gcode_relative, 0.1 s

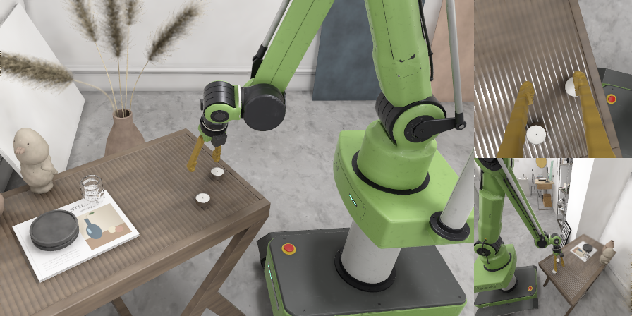R 533 -112 60, 10 -32 -94, -90 -43 5, 64. Camera 616 851 830, -14 -78 -61, -99 13 7

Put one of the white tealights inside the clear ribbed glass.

G91 G1 X-3.6 Y-0.3 Z0.5 A1.8 B0.5 C3.7 S64.0
